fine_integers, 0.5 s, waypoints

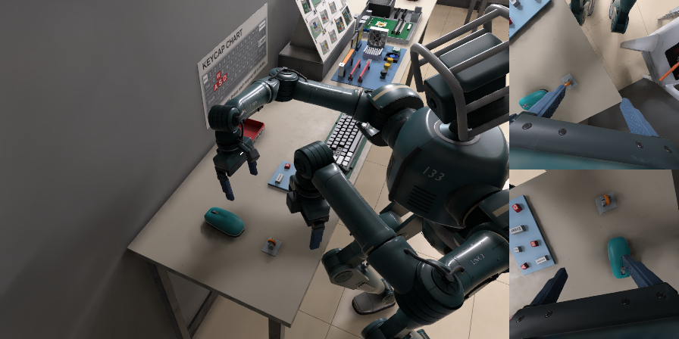R 502 -187 127, -12 14 -98, 80 60 -1, 100. L 419 34 173, 2 -1 -100, 2 100 -1, 98. Base. Camera 691 535 916, -21 -68 -70, -94 33 -3
50191,-18747,12654,-13296,-26563,-1162,9955,41890,3392,17302,306,31230,-143,9775,0,0,0

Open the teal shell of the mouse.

52420,-18781,11599,-13178,-26617,-1154,3254,45410,-1394,14413,3623,29283,-1488,7600,-18,1,0
